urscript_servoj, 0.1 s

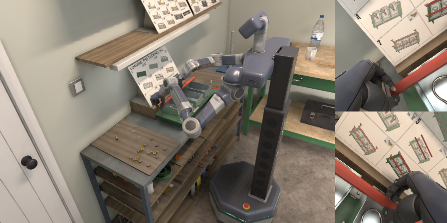R joints 1 78 -75 82 39 -95 71, 532 57 140, 0 -6 -100, 100 0 0, 15, tips 15 32 124, 23 62 125, 7 62 126, -10 43 55, -22 42 51. L joints 60 64 -67 102 49 -83 27, 532 283 139, 0 0 -100, -100 1 0, 5, tips 16 -34 124, 16 -63 125, 7 -45 63, -10 -43 56, -22 -42 51. Torso joints 577. Base. Camera -314 1350 1038, 49 -66 -57, -83 -55 -7
servoj([0.0236, 1.3595, -1.3148, 1.4344, 0.6767, -1.6611, 1.2311]) # right
rq_move(216) # right
set_thumb([0.015, 0.032, 0.124]) # right
set_index([0.023, 0.062, 0.125]) # right
set_middle([0.007, 0.062, 0.126]) # right
set_ring([-0.010, 0.043, 0.055]) # right
set_little([-0.022, 0.042, 0.051]) # right
servoj([1.0544, 1.1216, -1.1684, 1.7803, 0.8595, -1.4491, 0.4761]) # left
rq_move(242) # left
set_thumb([0.016, -0.034, 0.124]) # left
set_index([0.016, -0.063, 0.125]) # left
set_middle([0.007, -0.045, 0.063]) # left
set_ring([-0.010, -0.043, 0.056]) # left
set_little([-0.022, -0.042, 0.051]) # left
set_torso([0.577])
set_base([0.000, 0.000, 0.0000])

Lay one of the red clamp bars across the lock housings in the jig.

servoj([0.0221, 1.3590, -1.3150, 1.4342, 0.6743, -1.6607, 1.2316]) # right
rq_move(255) # right
set_thumb([0.016, 0.054, 0.116]) # right
set_index([0.022, 0.052, 0.122]) # right
set_middle([0.006, 0.049, 0.120]) # right
set_ring([-0.010, 0.043, 0.056]) # right
servoj([1.0575, 1.1129, -1.1754, 1.7848, 0.8515, -1.4444, 0.4771]) # left
rq_move(255) # left
set_thumb([0.018, -0.052, 0.118]) # left
set_index([0.018, -0.045, 0.119]) # left
set_ring([-0.010, -0.043, 0.055]) # left
set_little([-0.021, -0.042, 0.051]) # left
